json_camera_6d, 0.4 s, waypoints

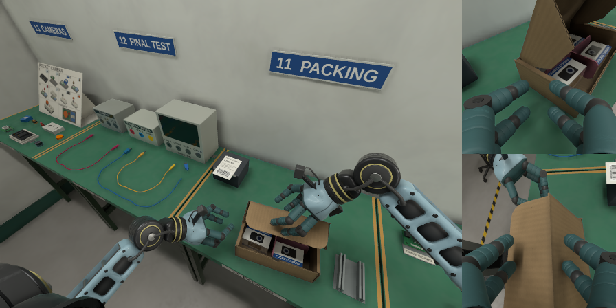R 129 150 481, -62 53 57, 31 -50 81, 57, tips 18 -37 131, 19 37 131, -19 37 131, -19 -37 131. L -20 209 574, 79 13 60, 37 68 -63, 22, tips 19 19 131, 19 -19 131, -19 -19 131, -19 19 131. Base. Camera 635, 0 -74 -67
{"right": {"position": [0.129, 0.150, 0.481], "rotation": [-0.717, -0.681, -0.150, 0.311, -0.505, 0.805], "gripper": 0.057, "thumb": [0.018, -0.037, 0.131], "index": [0.019, 0.037, 0.131], "middle": [-0.019, 0.037, 0.131], "ring": [-0.019, -0.037, 0.131]}, "left": {"position": [-0.020, 0.209, 0.574], "rotation": [0.493, -0.720, -0.488, 0.367, 0.681, -0.633], "gripper": 0.022, "thumb": [0.019, 0.019, 0.131], "index": [0.019, -0.019, 0.131], "middle": [-0.019, -0.019, 0.131], "ring": [-0.019, 0.019, 0.131]}, "base": [0.000, 0.000, 0.000]}

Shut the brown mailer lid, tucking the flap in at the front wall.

{"right": {"position": [0.128, 0.151, 0.481], "rotation": [-0.715, -0.682, -0.151, 0.310, -0.504, 0.806], "gripper": 0.058, "thumb": [0.018, -0.036, 0.131], "index": [0.019, 0.037, 0.131], "middle": [-0.019, 0.036, 0.131], "ring": [-0.019, -0.036, 0.130]}, "left": {"position": [0.010, 0.216, 0.603], "rotation": [0.391, -0.803, -0.450, 0.462, 0.594, -0.658], "gripper": 0.022, "thumb": [0.019, 0.020, 0.131], "index": [0.019, -0.019, 0.131], "middle": [-0.019, -0.019, 0.131], "ring": [-0.019, 0.019, 0.131]}, "base": [0.000, 0.000, 0.000]}
